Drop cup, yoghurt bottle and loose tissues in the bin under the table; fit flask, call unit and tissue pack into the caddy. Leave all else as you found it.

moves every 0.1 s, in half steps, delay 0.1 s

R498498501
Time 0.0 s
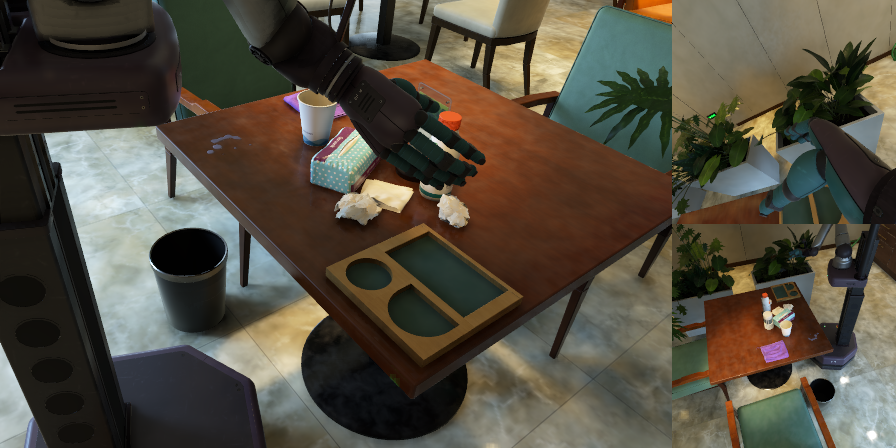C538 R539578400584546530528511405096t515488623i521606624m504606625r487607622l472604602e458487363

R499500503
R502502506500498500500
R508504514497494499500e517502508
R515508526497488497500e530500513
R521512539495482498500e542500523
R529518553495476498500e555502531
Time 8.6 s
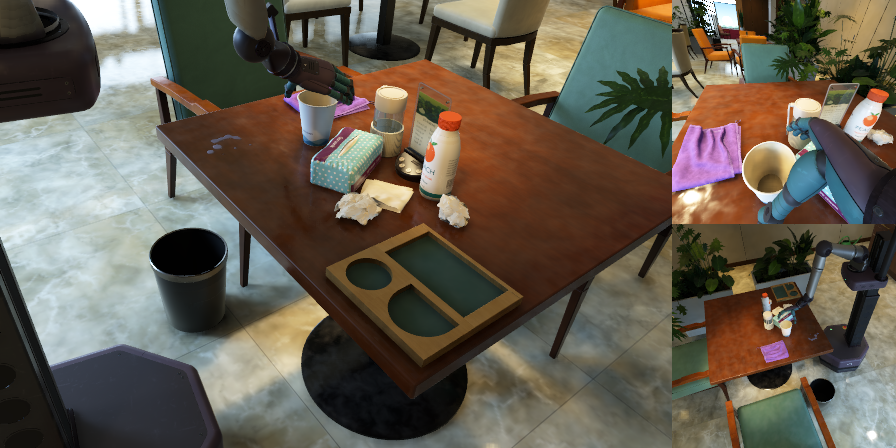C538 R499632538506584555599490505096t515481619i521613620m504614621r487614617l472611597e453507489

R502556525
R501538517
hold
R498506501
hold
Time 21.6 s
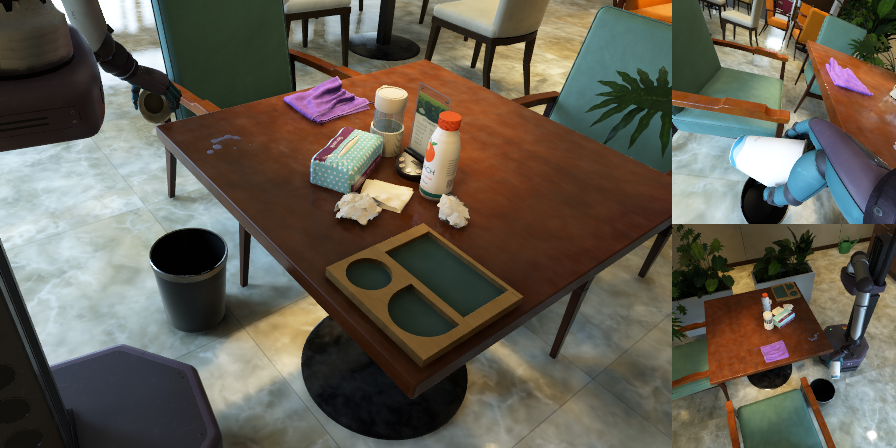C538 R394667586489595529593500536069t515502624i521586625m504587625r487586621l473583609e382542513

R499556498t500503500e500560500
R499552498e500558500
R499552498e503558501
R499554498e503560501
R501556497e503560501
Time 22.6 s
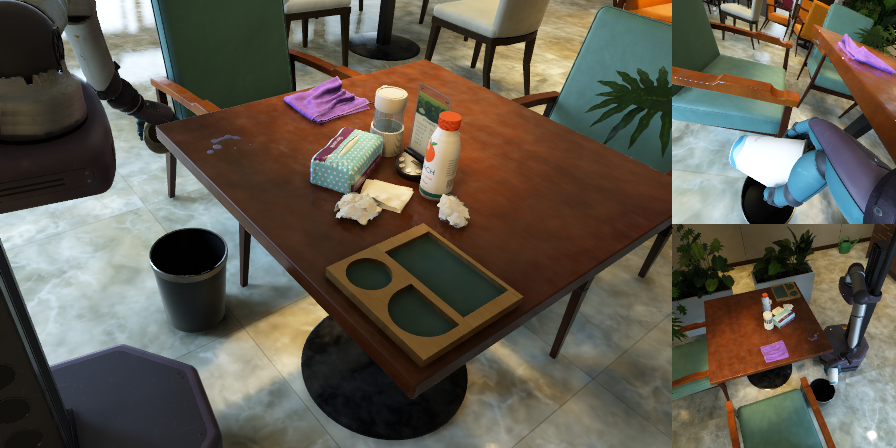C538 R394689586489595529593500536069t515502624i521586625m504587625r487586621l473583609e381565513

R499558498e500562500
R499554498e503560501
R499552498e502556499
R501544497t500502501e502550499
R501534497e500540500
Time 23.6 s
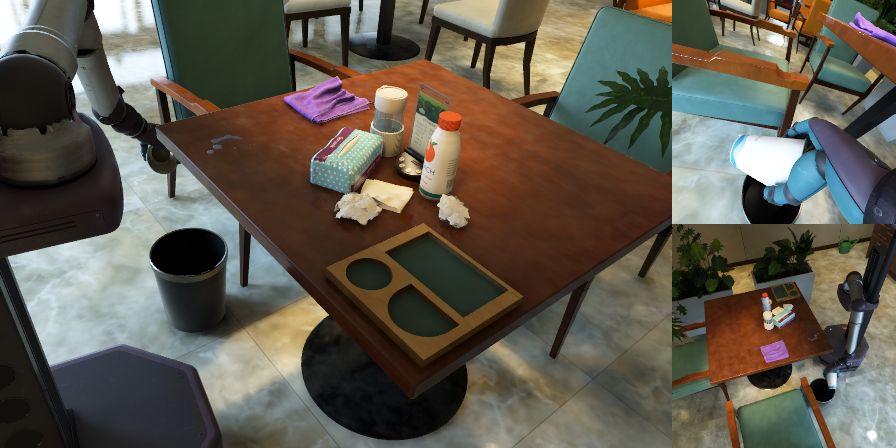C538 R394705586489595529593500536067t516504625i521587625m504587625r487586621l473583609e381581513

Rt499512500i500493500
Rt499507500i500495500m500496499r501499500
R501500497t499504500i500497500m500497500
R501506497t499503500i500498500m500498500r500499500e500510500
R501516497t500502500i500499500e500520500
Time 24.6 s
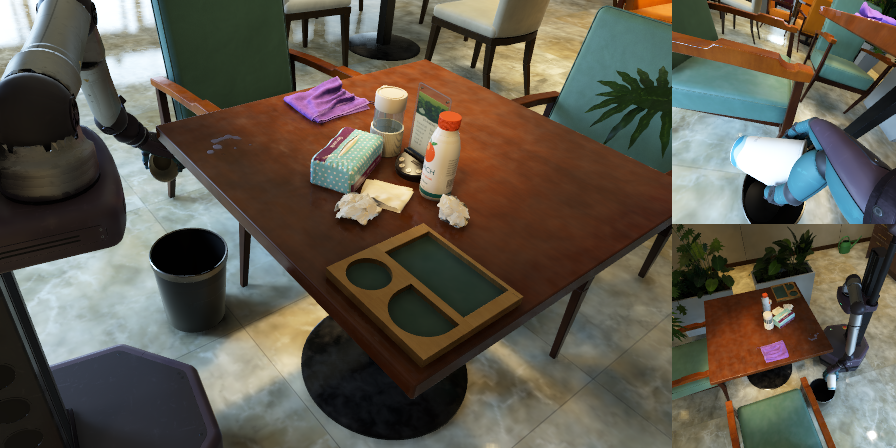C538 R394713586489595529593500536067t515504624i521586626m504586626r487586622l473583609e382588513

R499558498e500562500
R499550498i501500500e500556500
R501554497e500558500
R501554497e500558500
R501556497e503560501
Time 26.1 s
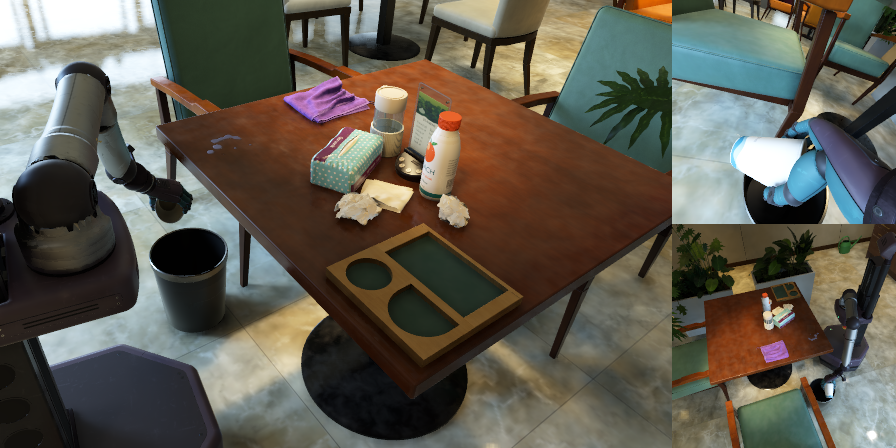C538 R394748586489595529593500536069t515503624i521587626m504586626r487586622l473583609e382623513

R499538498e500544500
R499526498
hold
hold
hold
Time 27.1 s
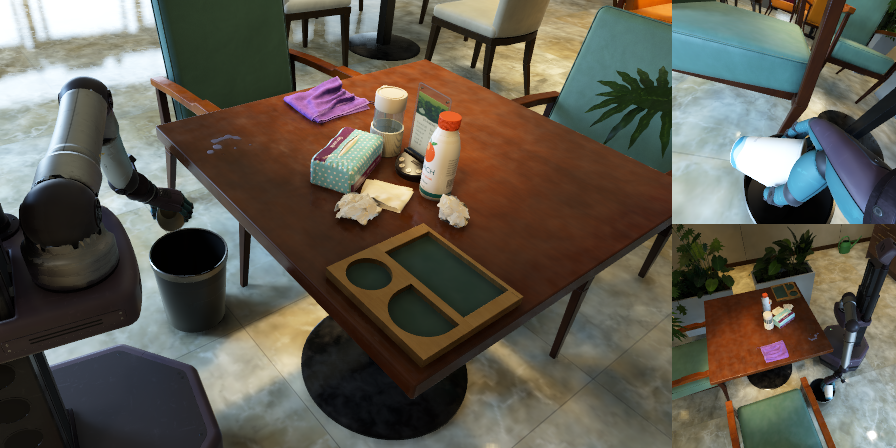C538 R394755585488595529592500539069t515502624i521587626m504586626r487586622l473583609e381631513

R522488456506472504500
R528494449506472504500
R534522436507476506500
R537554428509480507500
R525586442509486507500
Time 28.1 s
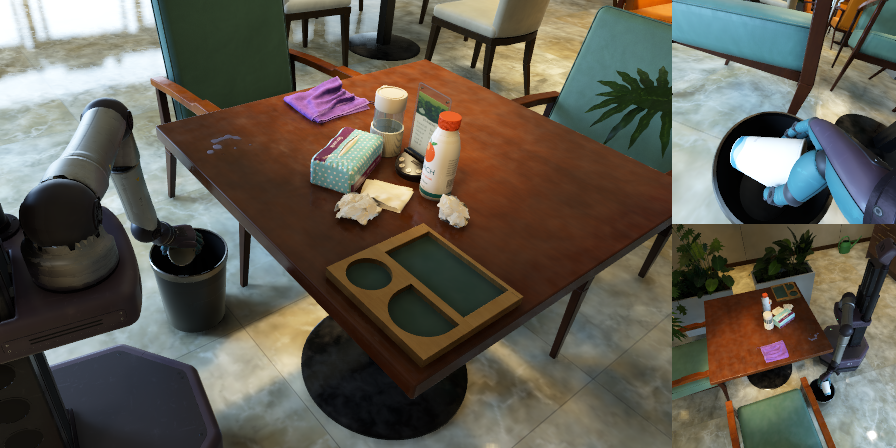C538 R402777570477592533581500559069t515502624i521587626m504586626r487586622l472583609e389643515

R499554498e499558492
Re498532494
hold
hold
hold
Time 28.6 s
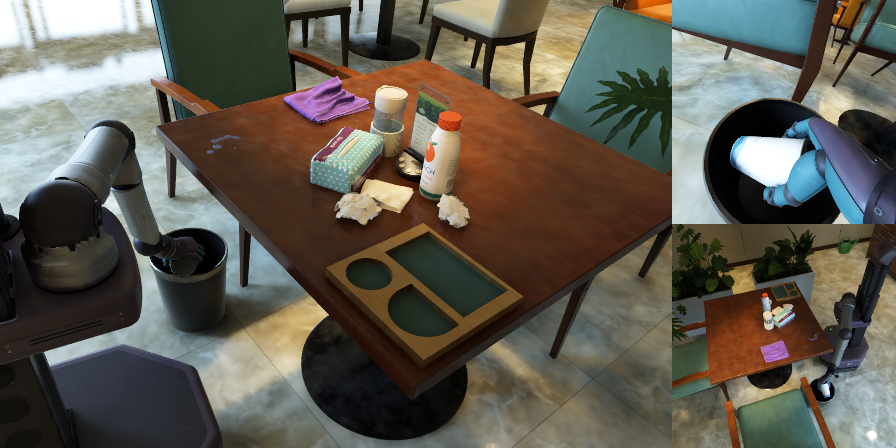C538 R402786570477591533581499559069t515502624i521587626m504586626r487586622l472583609e389655514

hold
hold
R500498500
hold
hold
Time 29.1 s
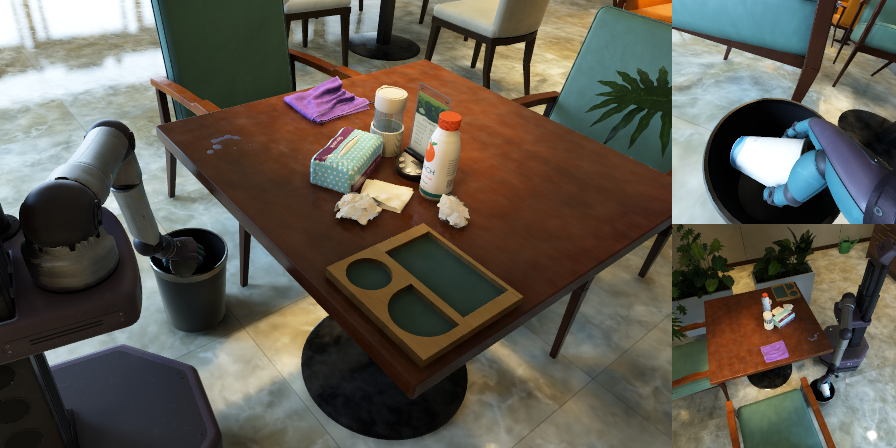C538 R402786570477591533581499559069t515502624i521587626m504586626r487586622l472583609e389655514

R500500500t499502500
Rt499499501i500505501m500502500r500501500
Rt500493500i500510500m500509500r500504500l500504500
R500498500t500488499i500516499m500512500r500513501l500508499
Ri500511499m500516500r500517500l500516496
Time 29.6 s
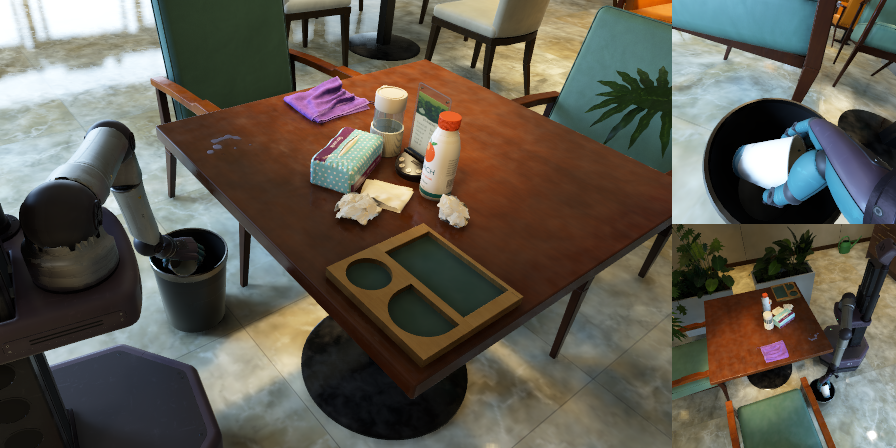C538 R402786571477591533581499559081t515498625i521595626m504592626r487589622l472585609e389655513

Rt500493498m500512499l500517494
Rt500497499i500503499r500508499
Rl500505497
hold
hold
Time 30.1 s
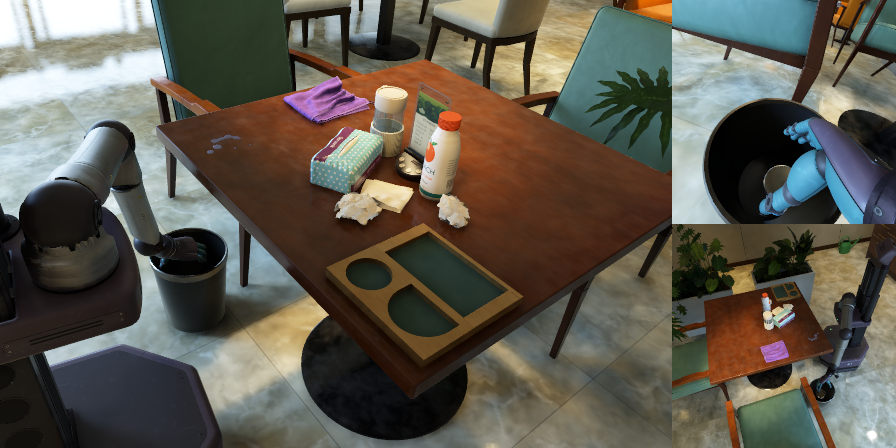C538 R402786571477591533581499559096t515488623i521606624m503607625r487606622l473602603e389655513

hold
hold
hold
hold
hold
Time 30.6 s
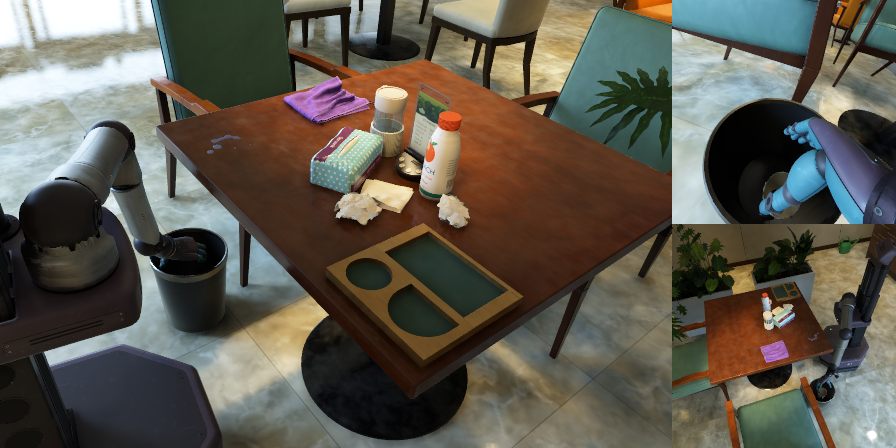C538 R402786571477591533581499559096t515488623i521606624m503607625r487606621l473602604e389655513

hold
hold
hold
hold
hold
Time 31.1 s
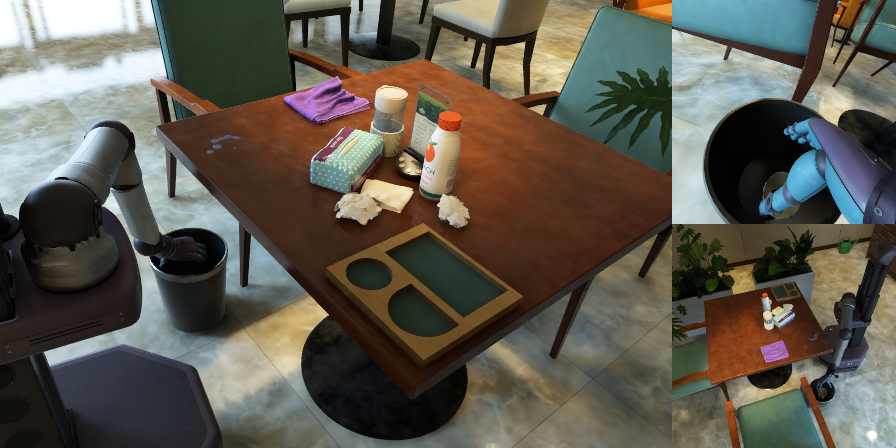C538 R402786571477591533581499559096t515488623i521606624m503607625r487606621l473602603e389655513

hold
hold
hold
hold
hold
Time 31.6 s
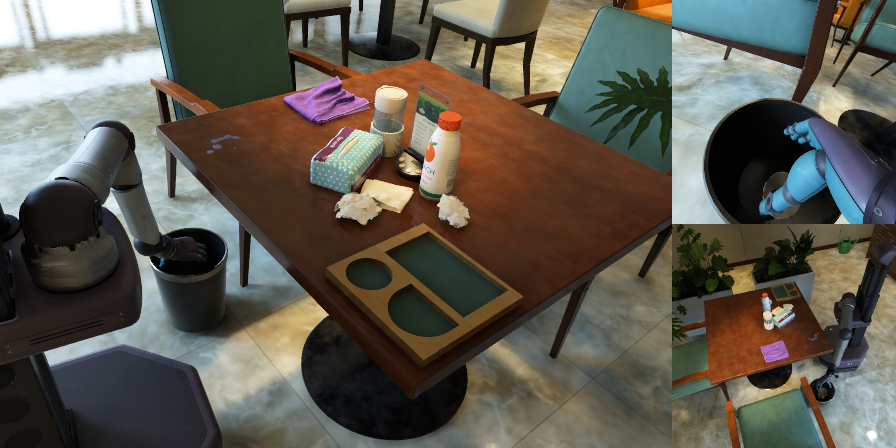C538 R402786571477591533581499559096t515488623i521606624m503607625r487606621l473602603e389655513

hold
hold
hold
hold
hold
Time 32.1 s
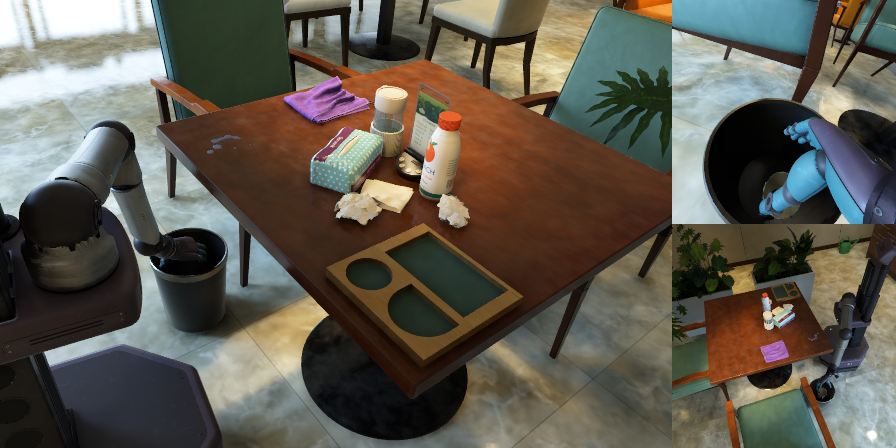C538 R402786571477591533581499559096t515488623i521606624m503607625r487606621l473603603e389655513

hold
hold
hold
hold
hold
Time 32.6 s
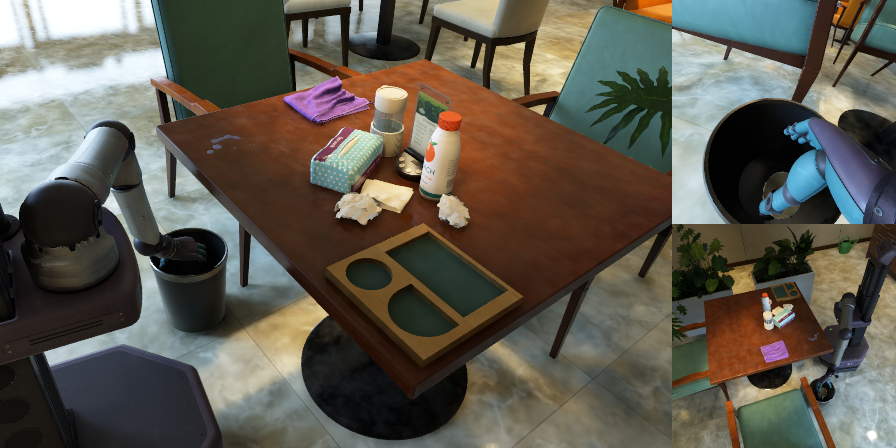C538 R402786571477591533581499559096t515488623i521606624m503607625r487606621l472603603e389655513

hold
hold
hold
hold
hold
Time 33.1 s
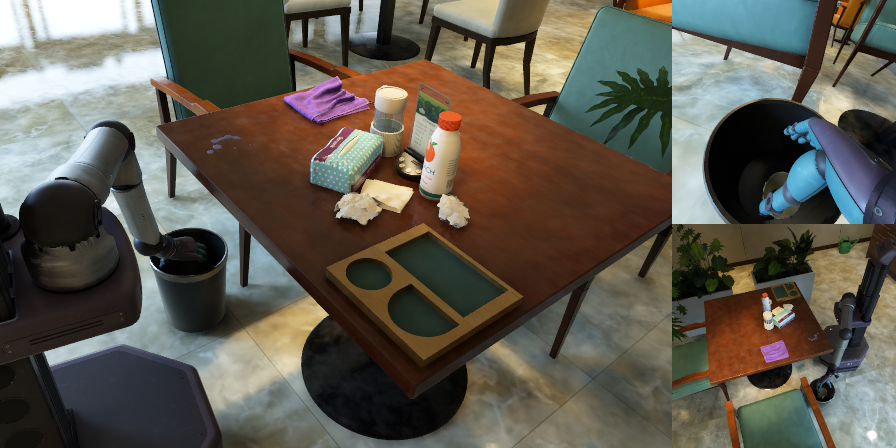C538 R402786571477591533581499559096t515488623i521606624m503607625r487606621l472603603e389655513

hold
hold
hold
hold
hold
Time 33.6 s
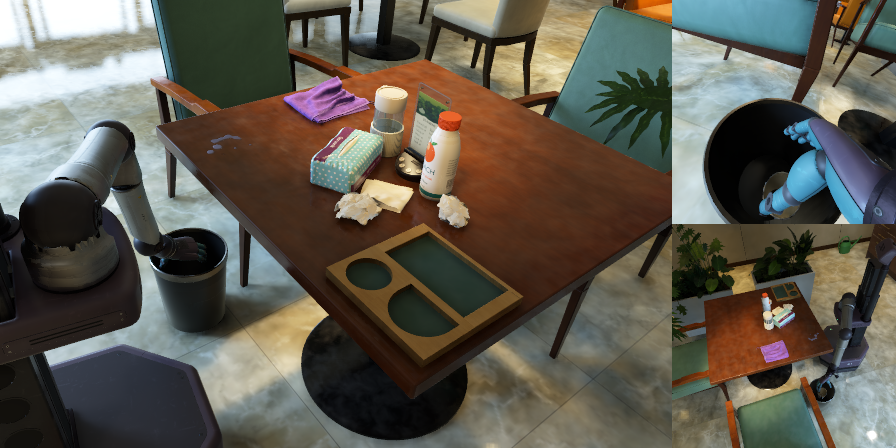C538 R402786571477591533581499559096t515488623i521606624m503607625r487606621l472603603e389655513

R499468498t500513501i499494501m501492500r501493500l500494503
R500436500t500517501i500488501m501487500r501488500l500490505
R501398502t500514501i500486501m500487501r500488500l500490505
R499374503500502500500i500490500m500494500r500490500l500495502
R497360508503506501500t500507500i500498500e479370496
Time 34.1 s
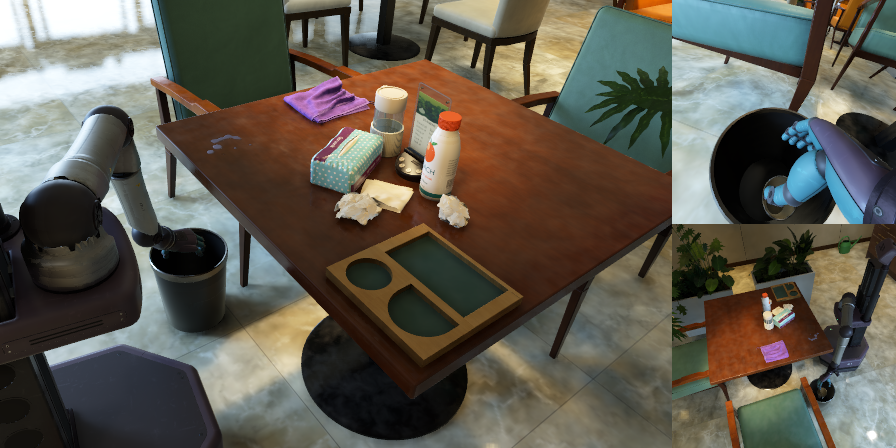C538 R402776571477591533581499558073t515504624i521592626m504593625r488594622l473592608e389647515

R494356516506510499500t500501500i500498500m500496500e466374486
R491356525510516498500t500506500i500497500m500498500e454386478
R490358533512520497500t500497500i500498500m500497500
R488360538511524495500t500497500m500498500
R488362542514526496500
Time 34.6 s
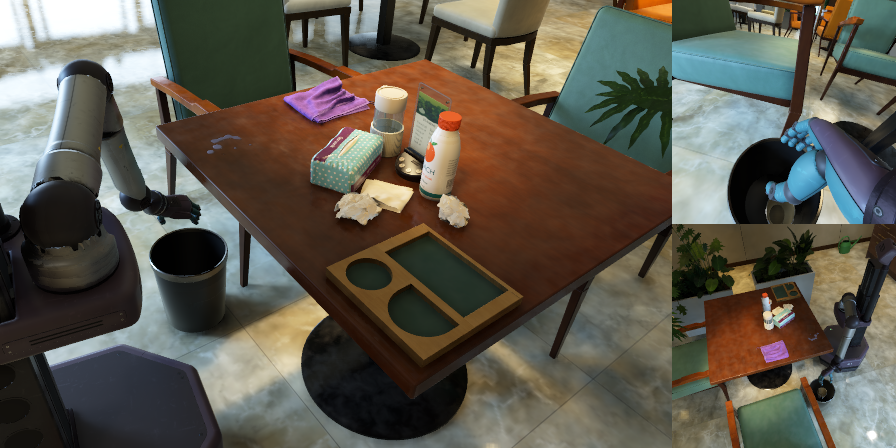C538 R401747575481590540586496550066t515508624i521588626m504590625r488589622l473591608e383622512

R490360543512526497500
R494360542510526498500
R504358540506524499500
R507360536503522501500
R516358532500520504500
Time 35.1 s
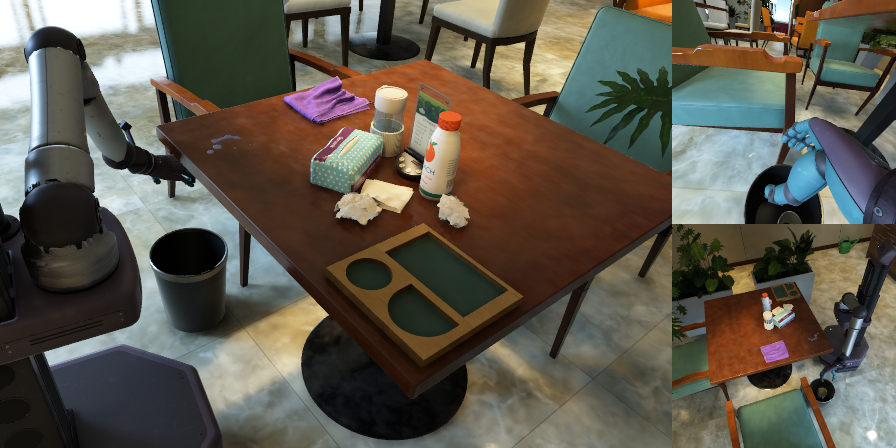C538 R400719584491587549594491534068t515505624i521588626m504588625r488589622l473591608e376603504

R521358530496518506500
R529358527492514508500
R534358525491512508500e572426459
R537358521489512509500e573434458
R539358520488510512500e572444459
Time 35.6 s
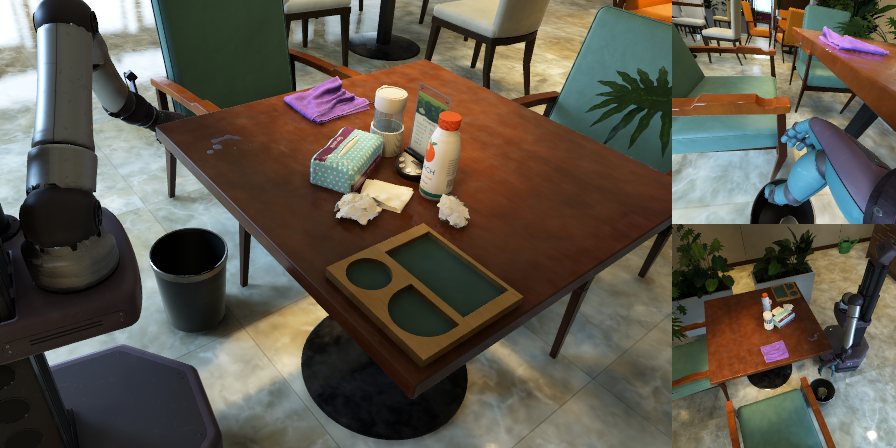C538 R405690591492588547597496523068t515505624i521588626m504588625r488589622l473591608e388586496

R544358516486510513500
R551360509486510513500
R560364498488512512500
R568370486489512511500
R575378472491516510500
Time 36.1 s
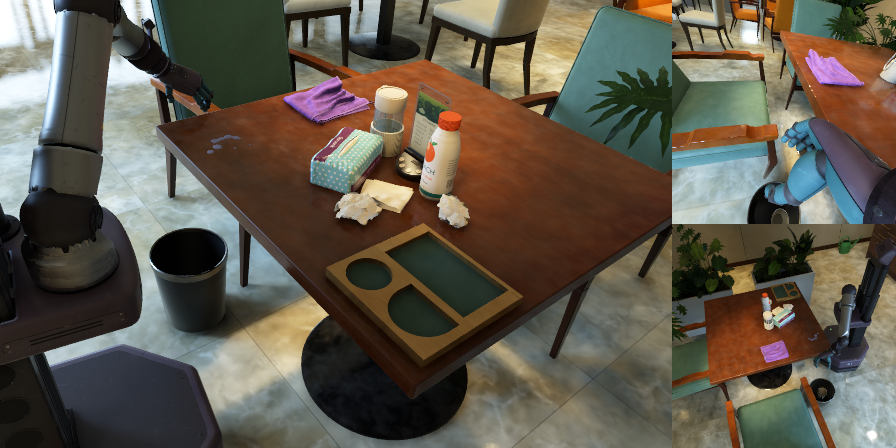C538 R415662593488591540599506515068t515505624i521588626m504588625r488589622l473591608e402576488

R581384461492518508500e532466454
R586394451494520507500e525466450
R591402442495522504500e520466450
R594410434497524503500
R598416428496526502500
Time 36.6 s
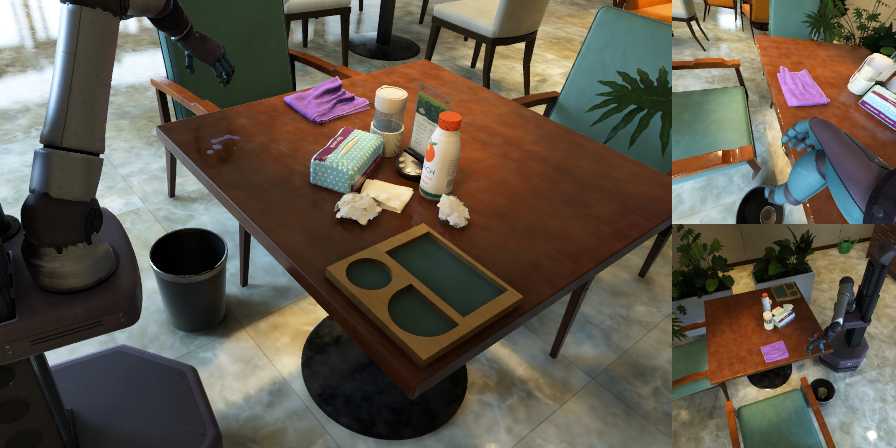C538 R432641584489592537599512501068t515505624i521588626m504588625r488589622l473591608e409568477

R599422421498526501500
R600428418500526500500
R600434414500528500500
R600438412502528499500
R599442410502528499500
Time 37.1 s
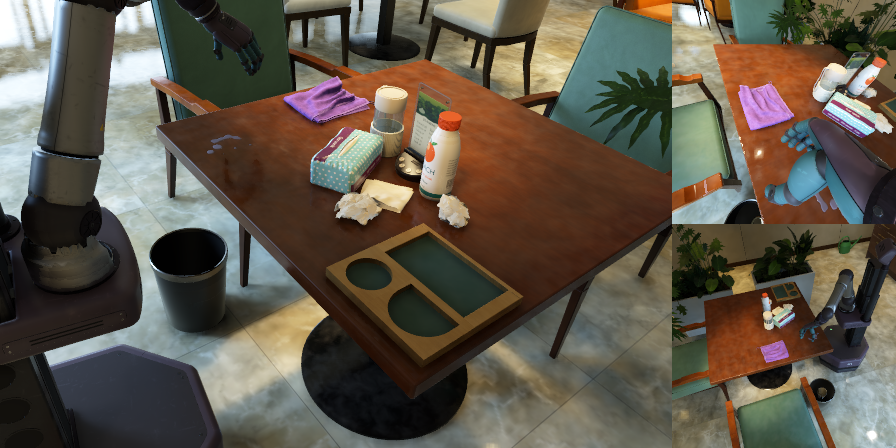C538 R453626568495592538598513483068t515505624i521588626m504588625r488589622l473591608e413562466

R600444408503528497500e498480453
R599448406503530497500
R601452405503530497500
R600454403503530497500
R602456402503530497500
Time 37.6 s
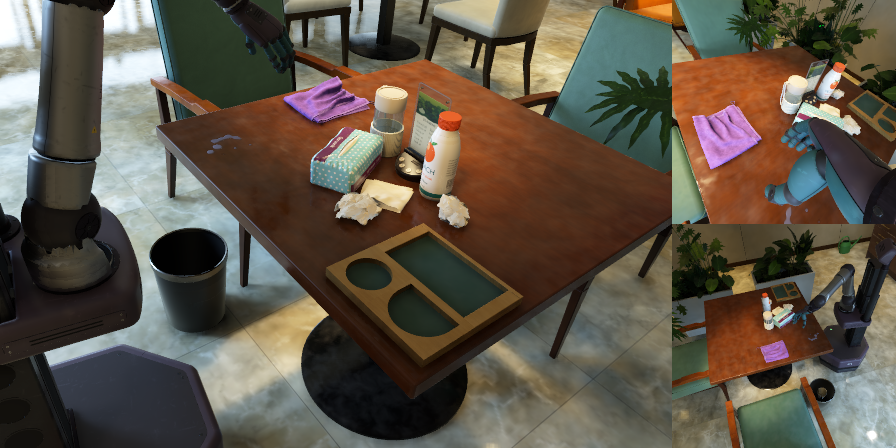C538 R473615550504591540592512463068t515505624i521588626m504588625r488589622l473591608e413558456

R599458401502530495500
R599460401504528494500
R600460403504528494500
R602460402505528496500
R602462402503530497500
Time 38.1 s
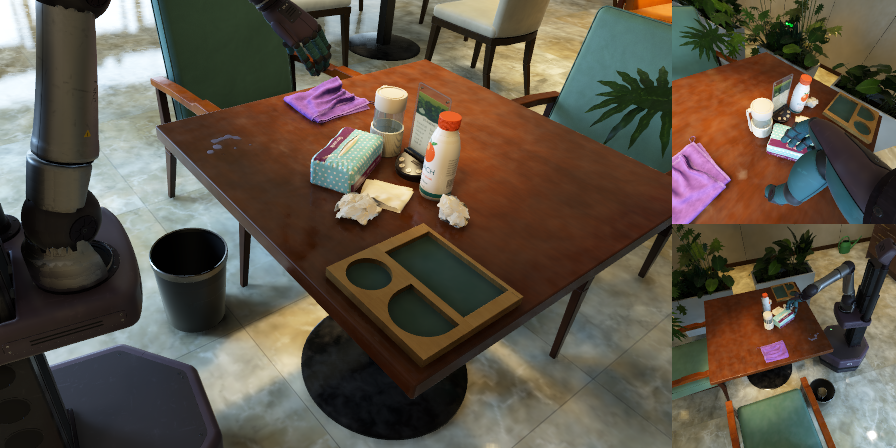C538 R494607531515590540584510446068t515505624i521588626m504588625r488589622l473591608e414556449

R602462402503530497500
R602464402502528495500e516504502
R603466404504528494500
R605466403504528494500
R605468405505526496500
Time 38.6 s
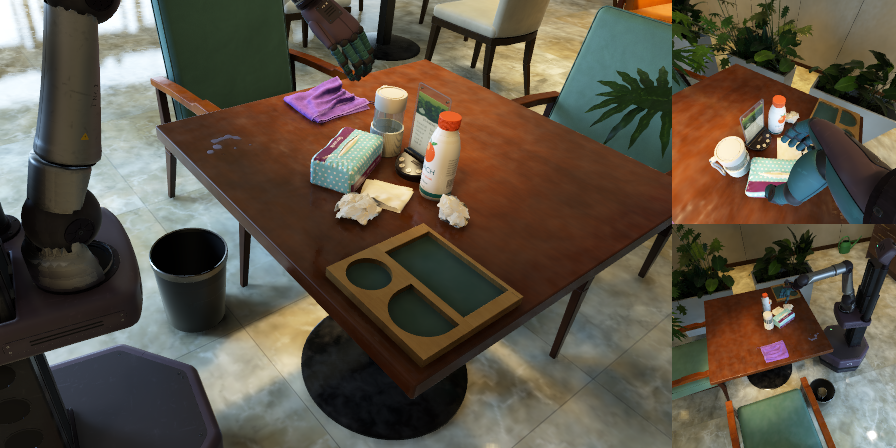C538 R516600512526589538571509431068t515505624i521588626m504588625r488589622l473591608e417556448

R607470404505526496500
R609478408505524496500
R612488411504522494500
R616504420502520495500
R616528436502516495500e585534501
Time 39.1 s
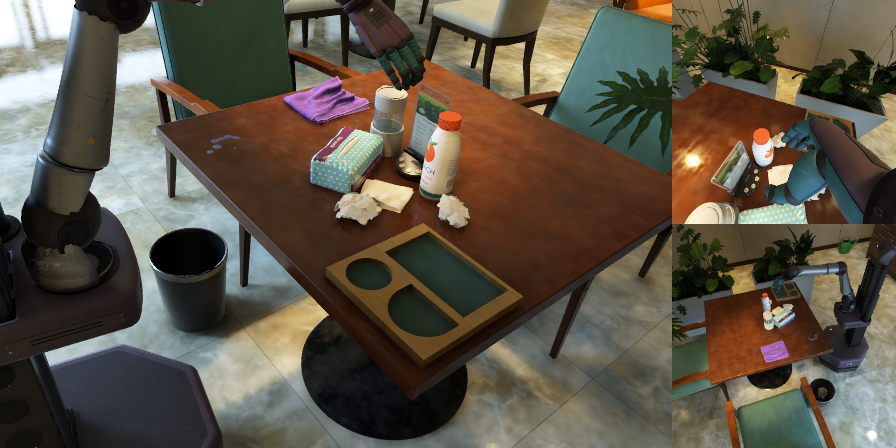C538 R536595495534587536560510420068t515505624i521588626m504588625r488589622l473591608e426559449

R610552453e587540500
R588566478501506497500
R561568496501504497500
R531548506
hold
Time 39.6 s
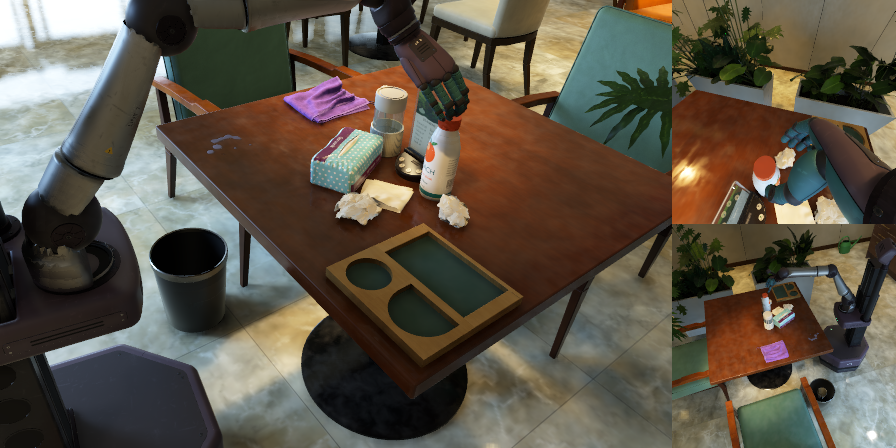C538 R557606487538586534554509416068t515505624i521588626m504588625r488589622l473591608e441567450

R503506501
hold
R499500498
hold
hold
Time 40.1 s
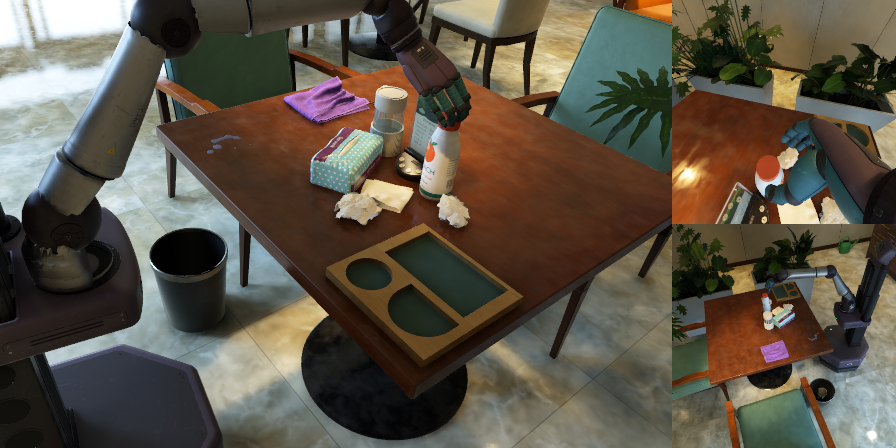C538 R558608488539586534553509416068t515505624i521588626m504588625r488589622l473591608e443568451

hold
R498498496
hold
hold
R503516503
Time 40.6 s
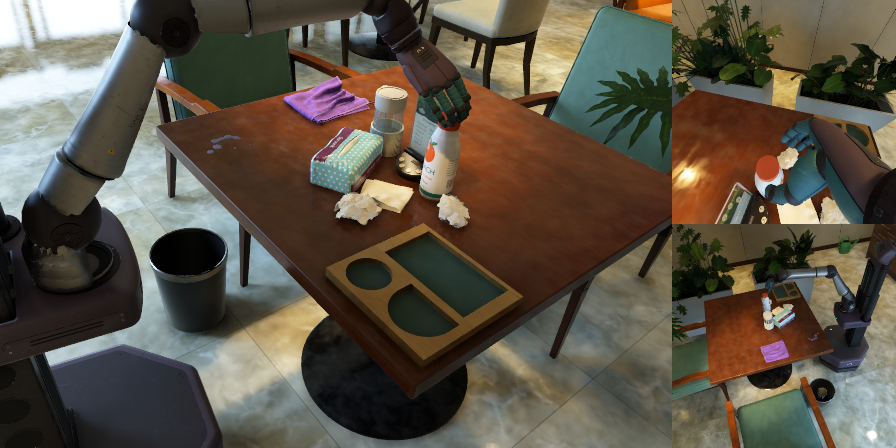C538 R558608487539586534553509416068t515505624i521588626m504588625r488589622l473591608e443568451

R508532509
R513546516
R516548517
R515544515
R514536512
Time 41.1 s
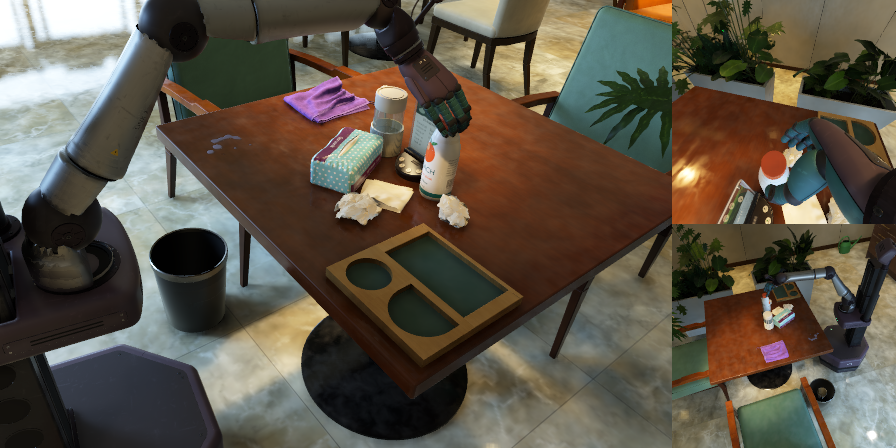C538 R561615490539586534553509416068t515505624i521588626m504588625r488589622l473591608e445570453

R509524507
R505510502499498498500
R500504500
hold
hold
